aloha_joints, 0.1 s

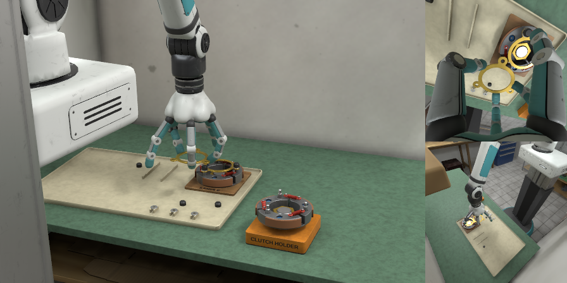R joints -11 60 91 1 29 121, 609 109 82, 0 0 -100, -35 -94 0, 65, tips 0 -40 143, 90 -29 145, 24 33 144, -24 33 143, -89 -29 145. Torso joints 858. Base. Camera -559 -677 667, 79 49 -37, 52 -85 -2
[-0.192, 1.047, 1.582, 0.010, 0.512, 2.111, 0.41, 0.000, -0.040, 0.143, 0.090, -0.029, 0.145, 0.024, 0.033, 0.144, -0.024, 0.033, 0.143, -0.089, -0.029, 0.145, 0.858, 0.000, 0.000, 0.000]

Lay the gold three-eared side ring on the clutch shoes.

[-0.110, 0.997, 1.673, 0.011, 0.471, 1.967, 0.32, 0.000, -0.034, 0.142, 0.090, -0.029, 0.145, 0.021, 0.029, 0.142, -0.020, 0.028, 0.141, -0.089, -0.029, 0.144, 0.858, 0.000, 0.000, 0.000]
